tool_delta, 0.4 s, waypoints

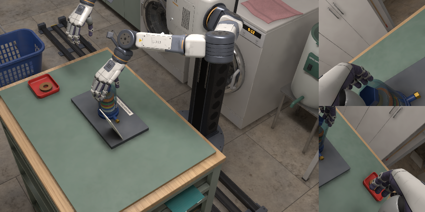R -287 909 1332, 0 100 0, -56 0 -83, 66, tips 15 6 124, 21 87 125, 4 88 126, -12 88 122, -28 90 109. L -171 967 1072, 0 100 0, 77 0 64, 81, tips 15 2 125, 21 -94 125, 4 -95 125, -13 -95 121, -27 -95 107. Base. Camera 2024, 2 70 72, 100 -3 0

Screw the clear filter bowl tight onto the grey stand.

R500500500500500500499t500500500i500500500m500500500r500500500l501500500 L501498500500500394499t500500500i500500500m500500500r500500500l500500500 B500500500
